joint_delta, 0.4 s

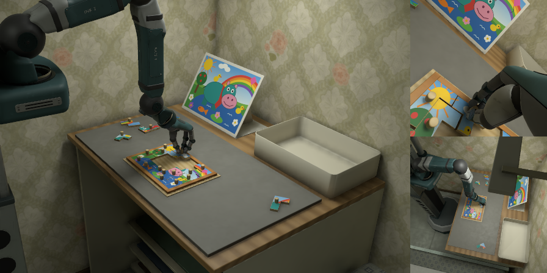R joints -3 68 113 -39 0, 536 41 46, 2 0 -100, 100 5 2, 4, tips 15 35 124, 21 54 126, 4 55 125. Torso joints 808. Camera -152 -1271 850, 46 77 -45, 86 -50 2

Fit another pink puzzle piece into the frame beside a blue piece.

R500503497499500496t501505498i500496499m500499499
